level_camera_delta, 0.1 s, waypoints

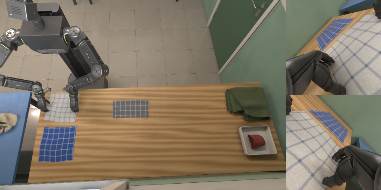R -777 1424 484, 2 100 -1, 7 -1 -100, 55, tips 12 7 105, 18 73 106, 3 75 105, -11 74 102, -23 75 92. L -556 1425 486, -2 100 -2, 7 2 100, 68, tips 12 2 104, 18 -79 106, 3 -79 105, -11 -78 103, -23 -79 90. Base. Camera 2217, 0 92 38, 100 0 0

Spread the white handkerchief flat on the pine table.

R500502499499500499493t500504500i500499500m500496500r500494500l500495500 L500502500500500501475t501481500i500508500m500505500r500506500l500505501 B500500500
